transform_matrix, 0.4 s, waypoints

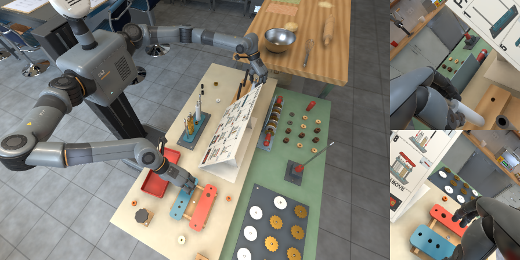R 623 -280 133, 0 -1 -100, 100 0 0, 70, tips 17 3 124, 28 90 125, 6 90 124, -16 90 121. L 736 383 142, 0 0 -100, -93 37 0, 18, tips 17 -30 123, 25 -65 125, 6 -64 125, -14 -58 121. Base. Camera 799 -430 857, -27 46 -85, 89 44 -5
right matrix: 0.004 1.000 -0.004 0.623 1.000 -0.004 -0.007 -0.280 -0.007 -0.004 -1.000 0.133; gripper: 0.070; thumb: 0.017 0.003 0.124; index: 0.028 0.090 0.125; middle: 0.006 0.090 0.124; ring: -0.016 0.090 0.121
left matrix: -0.373 -0.928 -0.003 0.736 -0.928 0.373 0.001 0.383 0.000 0.003 -1.000 0.142; gripper: 0.018; thumb: 0.017 -0.030 0.123; index: 0.025 -0.065 0.125; middle: 0.006 -0.064 0.125; ring: -0.014 -0.058 0.121
base: 0.000 0.000 0.000

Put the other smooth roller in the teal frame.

right matrix: 0.004 1.000 -0.004 0.624 1.000 -0.004 -0.007 -0.280 -0.007 -0.004 -1.000 0.133; thumb: 0.017 0.003 0.123; ring: -0.017 0.091 0.121
left matrix: -0.370 -0.929 -0.001 0.737 -0.929 0.370 0.000 0.383 0.001 0.000 -1.000 0.145; gripper: 0.003; thumb: 0.018 -0.043 0.120; index: 0.024 -0.056 0.123; middle: 0.006 -0.059 0.123
